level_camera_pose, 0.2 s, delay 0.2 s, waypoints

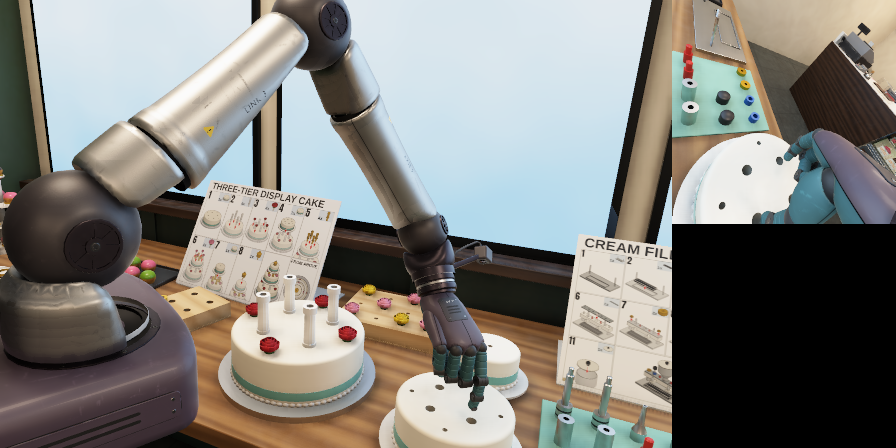R 197 427 641, 0 100 0, 35 0 -94, 46, tips 15 5 124, 15 88 125, 6 44 74, -10 40 65, -21 39 59. Base. Camera 1343, 1 28 96, 100 -4 0
R549607410500600500535500406046t500500500i500500500m500500500r500500500l500500500 B500500500

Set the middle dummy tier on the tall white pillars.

R549608410500600500536500407046t500499500
